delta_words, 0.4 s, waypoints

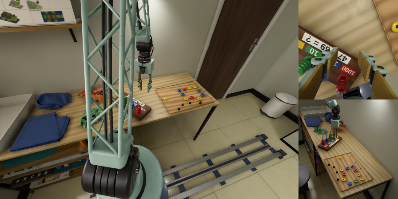R -37 558 709, -3 100 -1, 96 2 -28, 54. Base. Head -108 44. Camera 727, 0 69 72, 100 0 0

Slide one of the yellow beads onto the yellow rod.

R right 151 down 67 away 35 cw 21 tipright 1
